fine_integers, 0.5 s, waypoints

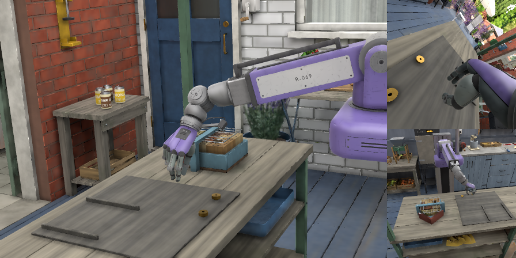R 578 165 101, 19 1 -98, 4 100 2, 33, tips 15 23 122, 23 72 123, 6 71 122, -9 31 78, -18 32 70. Base. Camera -116 1520 674, 41 -87 -28, -91 -42 -5
57820,16513,10095,671,29513,264,3337,1490,2314,12184,2327,7193,12292,622,7109,12248,-902,3110,7838,-1838,3243,7001,0,0,0

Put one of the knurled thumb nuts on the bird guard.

48139,22842,5430,-6483,30708,16,3383,1477,2325,12183,2324,7197,12291,618,7086,12221,-909,3094,7782,-1773,3292,7029,-6,26,0
